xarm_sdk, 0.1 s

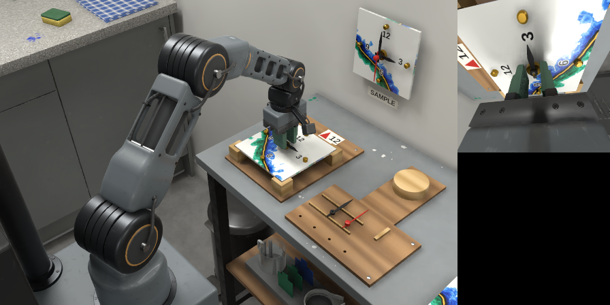R 577 118 921, 1 0 -100, -100 3 -1, 23. Camera -171 -634 1747, 47 62 -63, 76 -64 -6
arm.set_servo_cartesian([577.4, 117.9, 921.0, -179.6, 0.0, -91.5])
arm.set_gripper_position(206)

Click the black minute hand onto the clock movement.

arm.set_servo_cartesian([577.4, 117.9, 930.9, -179.6, 0.0, -91.5])
